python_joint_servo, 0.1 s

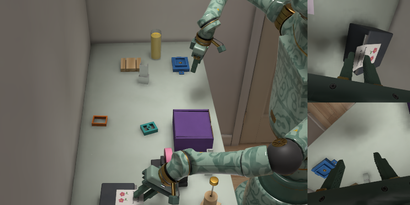R joints 115 60 -114 127 -126 93 -116, 420 -267 163, 16 -6 -99, 42 91 1, 62. L joints 100 45 -120 78 71 -35 -27, 676 332 87, 65 -4 -76, 76 -4 65, 20. Torso joints 323. Base. Camera 686 1130 1170, -5 -76 -65, -100 6 0
right.servo_j([2.015, 1.048, -1.985, 2.224, -2.196, 1.621, -2.017])
right.gripper.move(0.062)
left.servo_j([1.743, 0.788, -2.102, 1.365, 1.237, -0.614, -0.465])
left.gripper.move(0.020)
torso.move(0.323)
base.move(0.000, 0.000, 0.000)

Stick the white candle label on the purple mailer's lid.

left.servo_j([1.748, 0.792, -2.101, 1.372, 1.240, -0.620, -0.465])
